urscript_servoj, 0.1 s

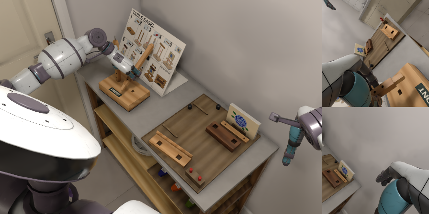R joints 9 110 12 127 81 -54 50, 576 -387 421, 0 0 -100, 100 0 0, 119, tips 21 -14 152, 30 130 154, 6 130 155. L joints 63 51 -41 79 97 -69 -94, 788 358 149, 43 -4 -90, 11 99 0, 14, tips 22 -40 153, 30 -75 154, 5 -75 154. Torso joints 521. Base. Camera -27 -307 1129, 55 34 -76, 52 -86 0
servoj([0.1636, 1.9272, 0.2106, 2.2142, 1.4134, -0.9448, 0.8717]) # right
rq_move(0) # right
set_thumb([0.021, -0.014, 0.152]) # right
set_index([0.030, 0.130, 0.154]) # right
set_middle([0.006, 0.130, 0.155]) # right
servoj([1.0939, 0.8848, -0.7105, 1.3854, 1.6924, -1.2015, -1.6471]) # left
rq_move(224) # left
set_thumb([0.022, -0.040, 0.153]) # left
set_index([0.030, -0.075, 0.154]) # left
set_middle([0.005, -0.075, 0.154]) # left
set_torso([0.521])
set_base([0.000, 0.000, 0.0000])

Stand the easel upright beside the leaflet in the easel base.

servoj([1.0151, 0.9216, -0.6540, 1.4627, 1.7107, -1.0906, -1.7353]) # left
rq_move(254) # left
set_thumb([0.024, -0.061, 0.146]) # left
set_index([0.030, -0.063, 0.150]) # left
set_middle([0.006, -0.068, 0.151]) # left
set_base([0.000, 0.000, -0.0002])
